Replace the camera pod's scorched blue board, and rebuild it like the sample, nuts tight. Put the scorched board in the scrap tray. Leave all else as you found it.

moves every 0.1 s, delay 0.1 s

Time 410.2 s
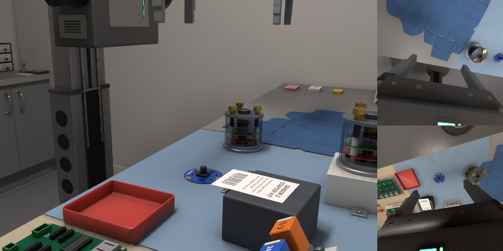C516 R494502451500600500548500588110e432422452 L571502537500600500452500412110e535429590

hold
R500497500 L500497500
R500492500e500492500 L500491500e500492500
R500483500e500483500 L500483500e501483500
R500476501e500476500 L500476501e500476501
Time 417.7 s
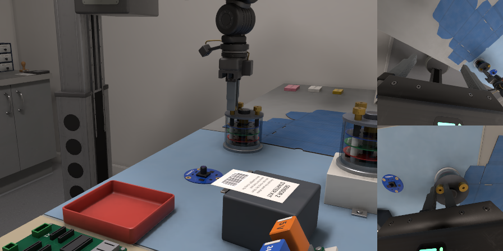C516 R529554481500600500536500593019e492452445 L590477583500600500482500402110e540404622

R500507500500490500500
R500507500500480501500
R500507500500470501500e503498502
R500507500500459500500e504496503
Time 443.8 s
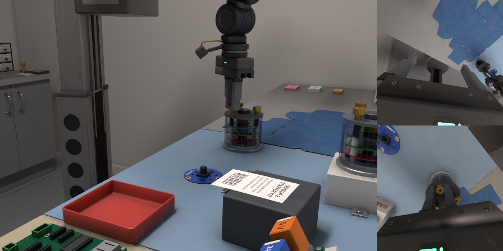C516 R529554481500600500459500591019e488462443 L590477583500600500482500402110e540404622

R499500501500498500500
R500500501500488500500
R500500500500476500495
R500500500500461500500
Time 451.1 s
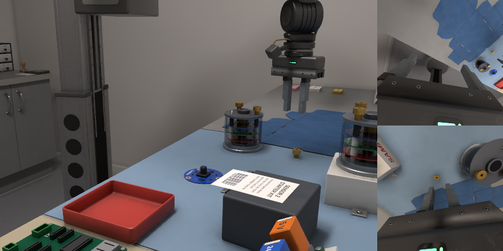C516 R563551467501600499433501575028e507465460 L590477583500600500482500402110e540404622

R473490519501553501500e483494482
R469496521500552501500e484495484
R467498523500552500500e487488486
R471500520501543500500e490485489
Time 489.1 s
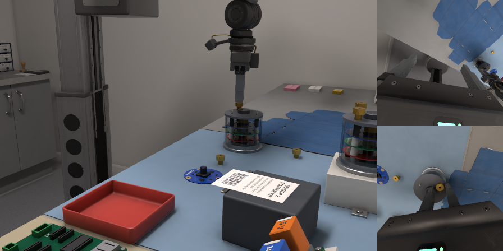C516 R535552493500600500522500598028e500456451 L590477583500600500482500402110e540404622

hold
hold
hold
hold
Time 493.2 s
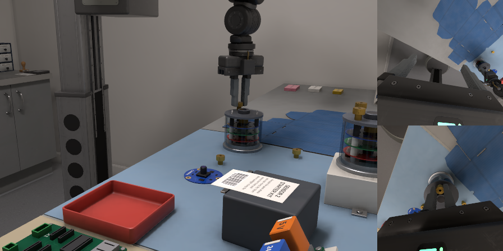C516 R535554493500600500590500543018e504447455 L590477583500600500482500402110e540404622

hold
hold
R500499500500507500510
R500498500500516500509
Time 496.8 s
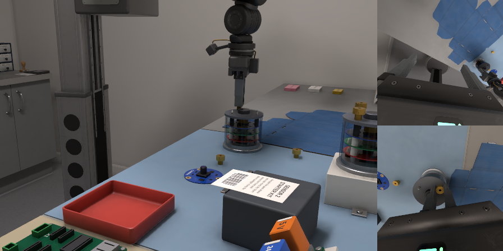C516 R535554493500600500528500596018e499461451 L590477583500600500482500402110e540404622

R500500500500497500500
R500500500500488500495
R500500500500476500500e502495501
R500500500500459500500
R500500500500445500500
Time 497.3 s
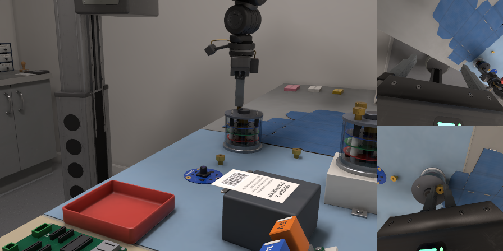C516 R535554493500600500512500599018e499461451 L590477583500600500482500402110e540404622

R500500500500439500500e503491501
R500500500500438500500
R500500500500438500500
R500500500500437500500
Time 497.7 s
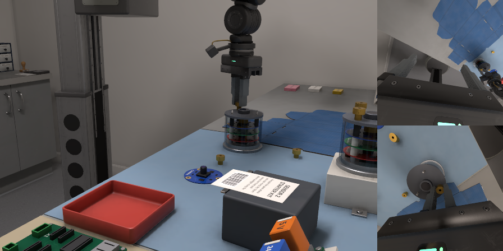C516 R535554493500600500436500577018e500458452 L590477583500600500482500402110e540404622

R500500500500437500500e503491502
R500500500500437500500
R500500500500438500500
R500500500500438500500e504492503
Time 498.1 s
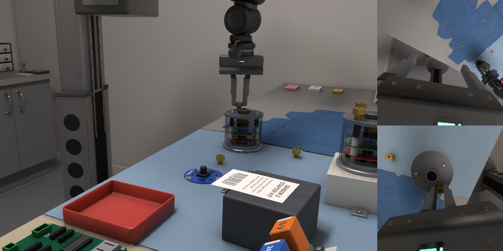C516 R535554493500600500400500499018e501455452 L590477583500600500482500402110e540404622

R500500500500438500500
R500500500500438500500
R500500500500438500500e504491503 Le501499500
R500500500500437500500
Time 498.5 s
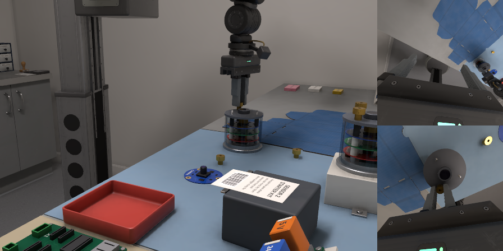C516 R535554493500600500436500423018e502452453 L590477583500600500482500402110e539404622

R500500500500438500500
R500500500500438500500e501500500
R500500500500437500500
R500500500500437500500
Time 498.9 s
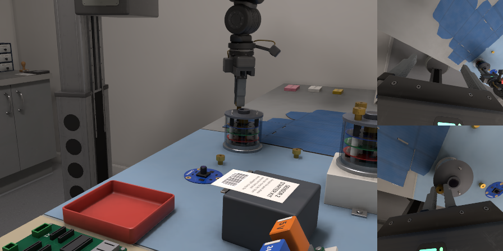C516 R535554493500600500519500402018e504449454 L590477583500600500482500402110e540404622

R500500500500438500500e499501499 Le501500500
R500500500500438500500
R500500500500438500500
R500500500500437500500e500501499
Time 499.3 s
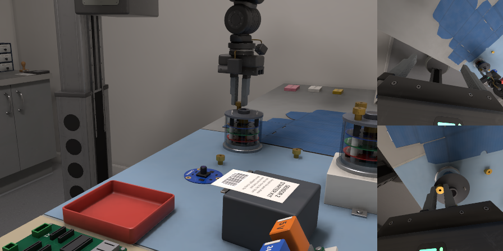C516 R535554493500600500588500452018e504449454 L590477583500600500482500402110e540404622

R500500500500438500500
R500500500500442500500
R500500500500462500500
hold
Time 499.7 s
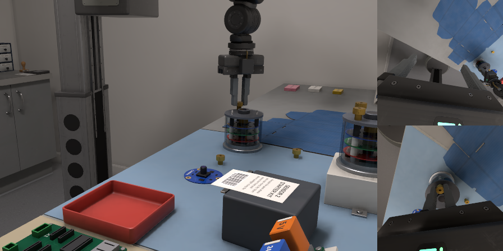C516 R535554493500600500593500536018e504448455 L590477583500600500482500402110e540404622

hold
hold
R500500500500506500510
R500499500500515500508
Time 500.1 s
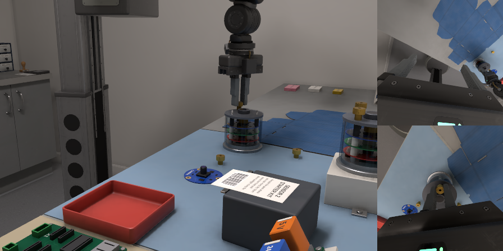C516 R535554493500600500587500548018e504448455 L590477583500600500482500402110e540404622

R500499500500534500500
R499499500500552500500
R499500500500561500500
R500500500500563500500e498507498
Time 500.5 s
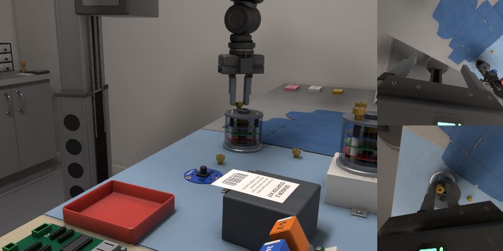C516 R535554493500600500600500507026e503450454 L590477583500600500482500402110e540404622

R500500500500563500500
R500500500500564500500
R500500500500565500500
R500500500500563500500e497507498
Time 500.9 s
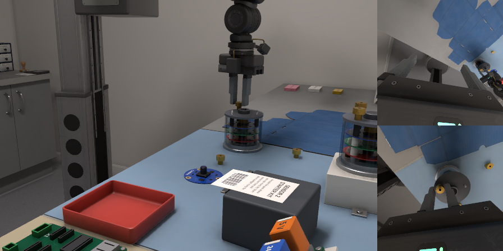C516 R535554493500600500568500426026e502453453 L590477583500600500482500402110e540404622

R500500500500564500500
R499500500500564500500
R499500501500564500500e498508499
R500499501499563500500
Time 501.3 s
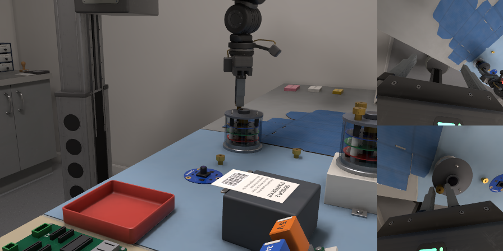C516 R534554493500600500484500401026e500457451 L590477583500600500482500402110e540404623

R500500500500563500500
R500500500500563500500
R500500500500564500500e498506499
R500500500500564500500
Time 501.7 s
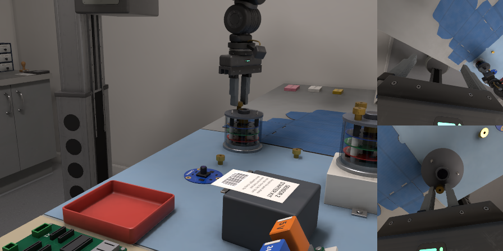C516 R535554493500600500413500450026e499460451 L590477583500600500482500402110e540404622

R500500500500564500500e502496501
R500500500500563500500
R500499501500563500500
R499500500500564501500e499504500
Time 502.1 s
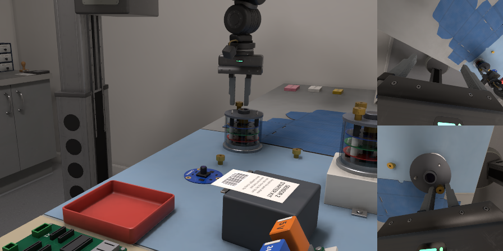C516 R535554493500600500407500537026e499460451 L590477583500600500482500402110e540404622

R500500500500564500500e502495501
R500501500500564500500
R500501500500564500500
R499501500500559500500e499505500
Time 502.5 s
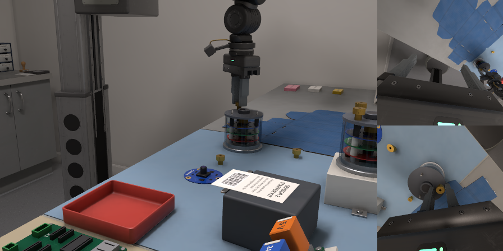C516 R535554493500600500471500596026e499460451 L590477583500600500482500402110e540404622

R500501500500538500500
R500500500500515500500
hold
hold
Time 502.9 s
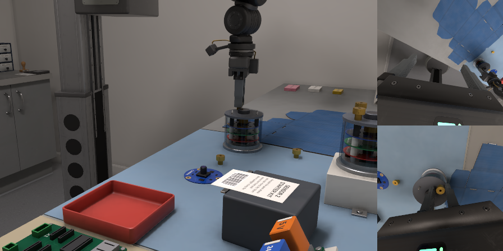C516 R535554493500600500527500596026e499462451 L590477583500600500482500402110e540404622

R499500501500500500488
hold
hold
R500500500
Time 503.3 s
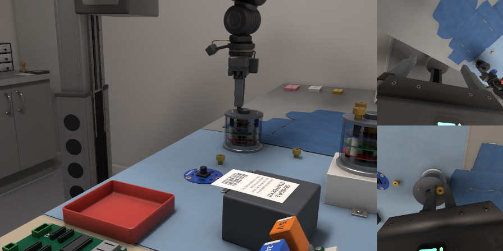C516 R534554493500600500528500596018e498462451 L590477583500600500482500402110e540404622

R500500500500498500500
R500500500500488500495
R500500500500475500500
R500500500500459500500
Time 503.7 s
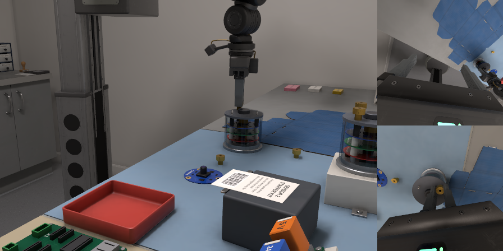C516 R534554493500600500517500599018e499462451 L590477583500600500482500402110e540404622

R500500500500446500500
R500500500500439500500e504491502
R500500500500438500500
R500500500500438500500
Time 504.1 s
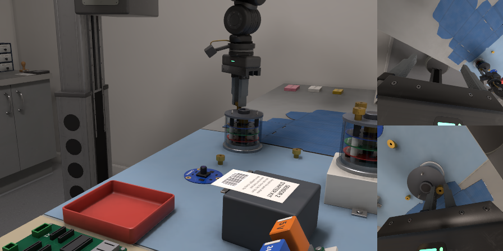C516 R535554493500600500445500584018e499460451 L590477583500600500482500402110e540404622

R500500500500437500500
R500500500500437500500e504492503
R500500500500437500500
R500500501500438500500
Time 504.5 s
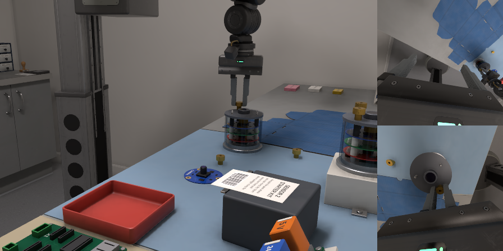C516 R535554493500600500401500510018e500457452 L590477583500600500482500402110e540404622

R500500501500438500500
R499500500500438500500e504490503
R499500500500437500500
R499500500500437500500
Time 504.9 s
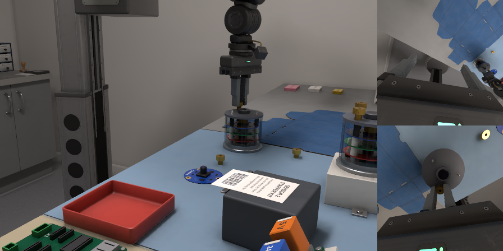C516 R535554493500600500429500430018e502453453 L590477582500600500482500402110e540404622

R500500500500438500500
R500500500500438500500e505492504
R500500500500438500500
R500500500500437500500e501496501 Le500499500
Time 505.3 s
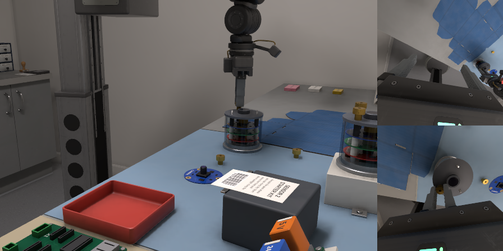C516 R535554493500600500509500400018e503450454 L590477583500600500482500402110e540404622

R500500500500438500500
R500500500500437500500
R500500500500438500500e499502499 Le500500501
R500500499500438500500
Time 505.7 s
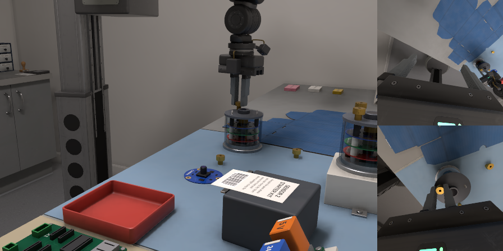C516 R535554493500600500582500443018e504448455 L590477583500600500482500402110e540404622

R500500499500437500500
R500500499500437500500
R500500499500442500500
R500500499500462500500
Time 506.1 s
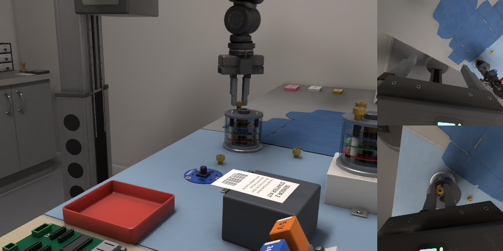C516 R534554493500600500596500527018e504448455 L590477583500600500482500402110e540404622

hold
hold
hold
R501499500500506500510
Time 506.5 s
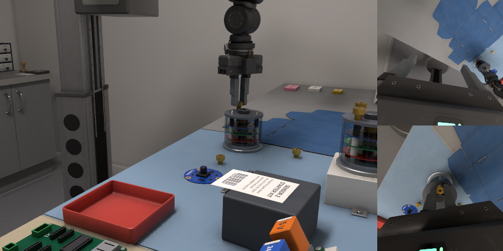C516 R534554493500600500587500549018e504447455 L590477583500600500482500402110e540404622

R501499500500515500508
R500499500500534500500
R499499500500552500500
R499499500500562500500e497507496
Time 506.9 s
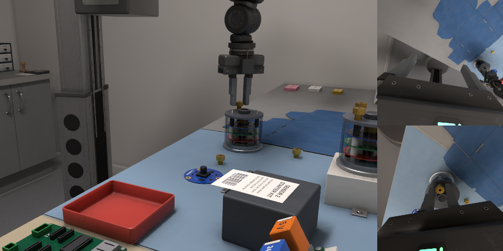C516 R535554493500600500598500518026e504448455 L590477583500600500482500402110e540404622

R500500500500563500500
R500500501500564500500
R500500501500564500500
R500500500500563500500e499506499
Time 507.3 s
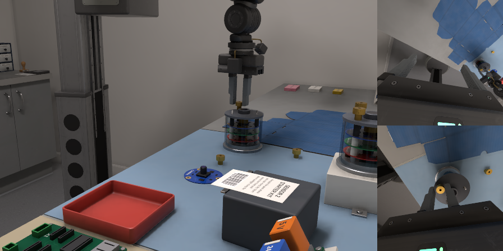C516 R534554493500600500575500434026e502451453 L590477583500600500482500402110e540404622

R500500500500563500500
R500500500500564500500
R499500500500564500500
R500500500500563500500
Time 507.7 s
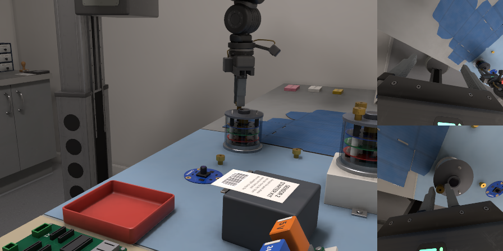C516 R535554493500600500496500400026e501454452 L590477583500600500482500402110e539404622

R500500500500563500500e499506500
R500500500499564500500
R500500500500564500500
R500500501500564500500
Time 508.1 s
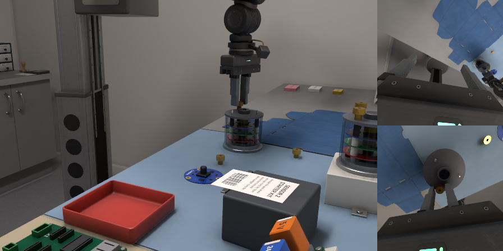C516 R534554493500600500419500441026e500457451 L590477583500600500482500402110e540404622

R500499500500564500500
R500500500500564500500e499505500
R499500500500564500500e501499501
R500500501500564500500e502495501
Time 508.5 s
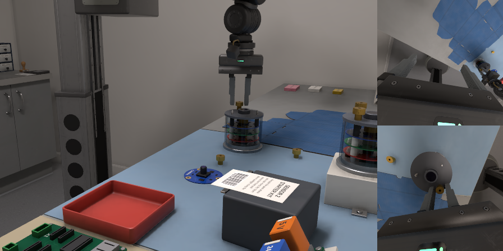C516 R535554493500600500404500527026e499461451 L590477583500600500482500402110e540404622

R500500501500563500500
R500500500500564500500
R499501499500564500500e500500500
R500501500500564500500e501496500
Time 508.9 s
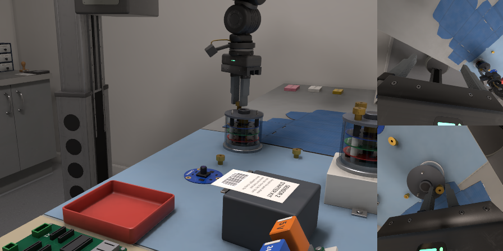C516 R535554493500600500461500592026e499461451 L590477583500600500482500402110e540404622

R500500500500560500500
R500500501500539500500
R500500500500515500500
R500500500
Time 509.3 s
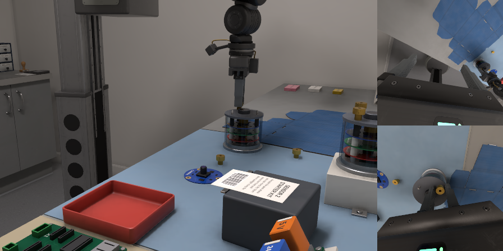C516 R535554493500600500527500596026e499461451 L590477583500600500482500402110e540404622

hold
R500500500500500500488
hold
hold
hold
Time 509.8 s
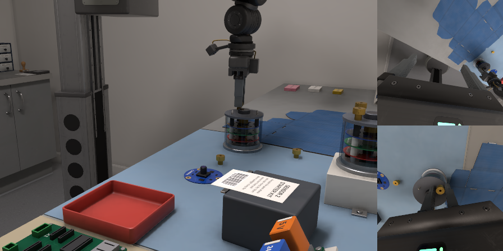C516 R535554493500600500528500596019e499461451 L590477583500600500482500402110e540404622

R499500500500498500500
R499500500500488500495
R499500500500476500500
R500500500500459500500e502494501
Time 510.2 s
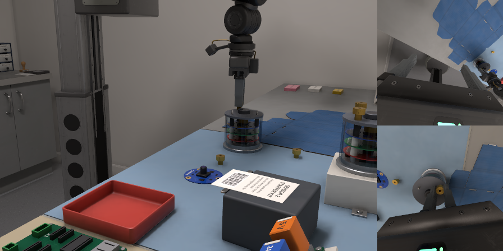C516 R535554493500600500522500598018e499461451 L590477583500600500482500402110e540404622

R500500500500446500500
R500500500500440500500e503490501
R500500500500437500500
R500500500500437500500
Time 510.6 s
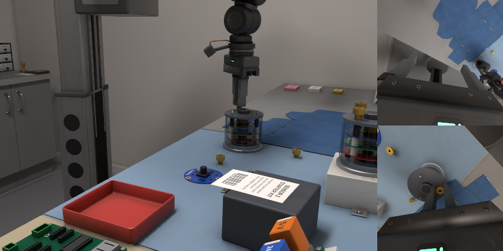C516 R535554493500600500455500589018e500459451 L590477583500600500482500402110e540404622

R500500500500437500500
R500500501500438500500e503491502
R499500501500437500500
R499500501500437500500
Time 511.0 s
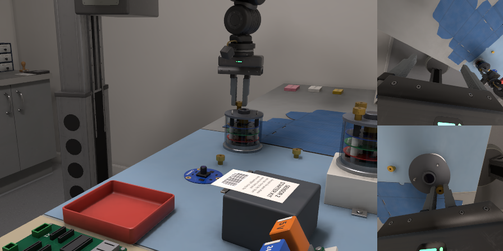C516 R535554493500600500402500522018e501456452 L590477583500600500482500402110e540404622

R500500500500438500500e505491504
R500500500500438500500
R500500500500438500500
R500500500500438500500
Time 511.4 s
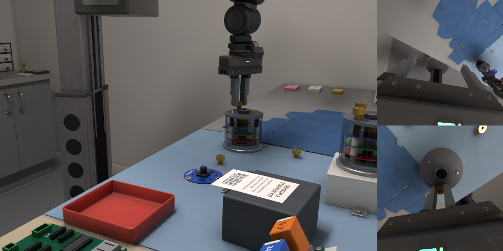C516 R535554493500600500422500438018e502452453 L590477583500600500482500402110e540404622

R500500500500437500500e505490504
R500500500500437500500
R500500500500437500500e500499500 Le500499500
R500500500500438500500
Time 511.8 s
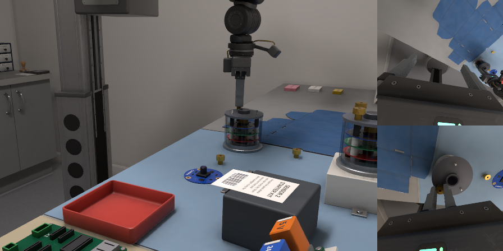C516 R535554493500600500498500400018e504448455 L590476583500600500482500402110e540404622

R500500500500439500500
R500500500500438500500e499502499 Le500500501
R500500500500437500500
R500500500500437500500
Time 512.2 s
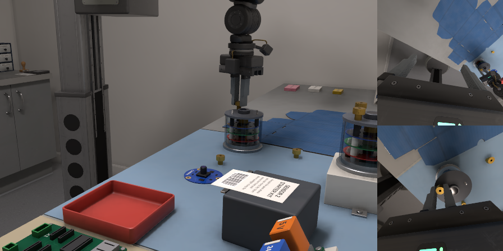C516 R535554493500600500575500434018e504449455 L590477583500600500482500402110e540404622

R500500500500438500500e499501499 Le500500499
R500500500500438500500
R500500500500442500500
R500500500500462500500
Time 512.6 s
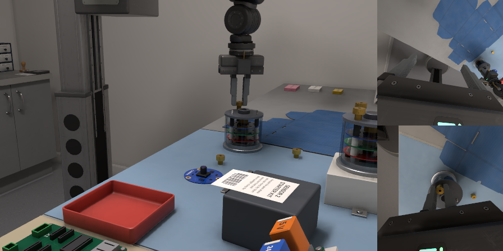C516 R535554493500600500599500516018e504449454 L590477583500600500482500402110e540404622

R500500500500484500500
hold
hold
R500499500500506500510
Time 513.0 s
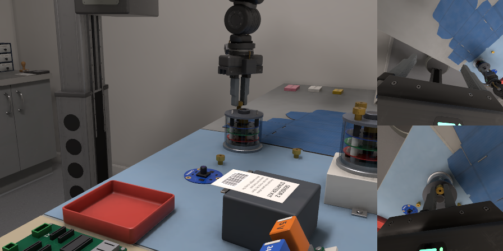C516 R535554493500600500587500549018e504448455 L590477583500600500482500402110e540404622

R500499500500514500508
R500499500500532500500
R500499500500549500500
R500499500500557500500e497506497
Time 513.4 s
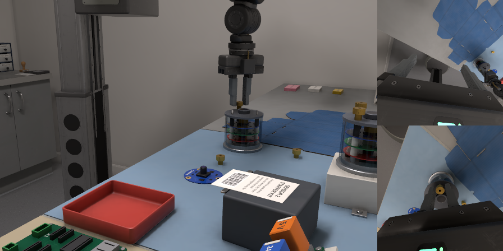C516 R535554493500600500596500528026e504449454 L590477583500600500482500402110e540404622

R499500500500558500500
R500500500500559500500
R500500500500559500500
R500500500500559500500e498505498
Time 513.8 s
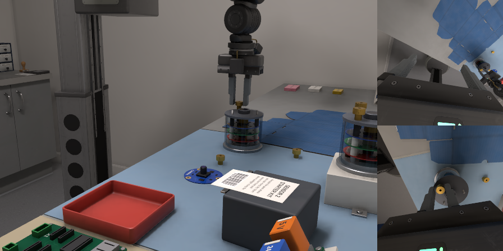C516 R535554493500600500586500449026e502452453 L590477583500600500482500402110e540404622

R499500500500560500500
R500499500500559500500
R500499500499559500500
R500500500499559500500
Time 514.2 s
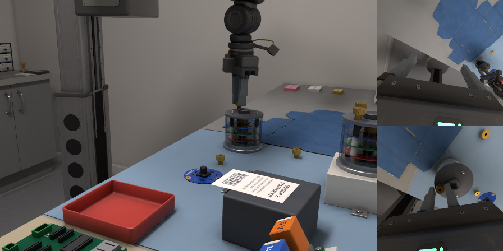C516 R535554493500600501520501402026e501455452 L590477583500600500482500402110e539404622

R500500501500559500500
R500500500500560500500e498504499
R499501500500560500500
R500500500500560500500
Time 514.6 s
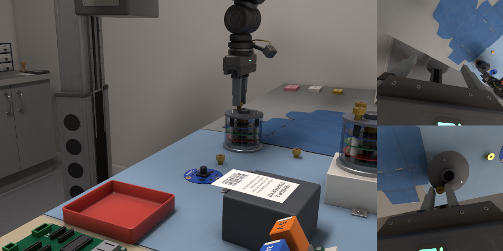C516 R535554493500600500441500419026e500458451 L590477583500600500482500402110e540404622

R499500500500559500500
R501499500500559500500
R500500500500559500500e501500501
R500501501500558500500e503495502
